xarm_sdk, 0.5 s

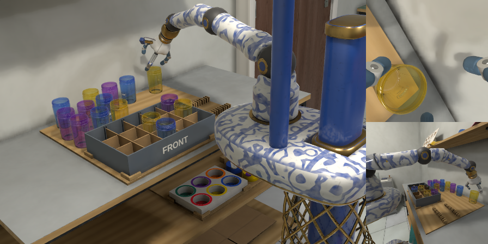R 849 -167 155, 64 3 -77, 43 -85 32, 92, tips 0 -54 147, 47 27 147, -46 27 147. Base. Camera -712 1104 803, 66 -61 -43, -70 -72 -5
arm.set_servo_cartesian([848.5, -167.2, 154.9, 157.3, -33.8, 39.9])
arm.set_gripper_position(550)
arm.move_thumb(0.0, -54.0, 146.6)
arm.move_index(47.1, 27.1, 146.9)
arm.move_middle(-46.4, 26.8, 146.8)
base.move(0.0, 0.0, 0.0)

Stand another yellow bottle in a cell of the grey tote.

arm.set_servo_cartesian([851.8, -167.9, 123.3, 157.3, -33.8, 39.9])
arm.set_gripper_position(407)
arm.move_thumb(0.0, -40.3, 146.6)
arm.move_index(36.1, 20.6, 146.9)
arm.move_middle(-35.5, 20.2, 146.8)
base.move(0.1, 0.1, 0.0)
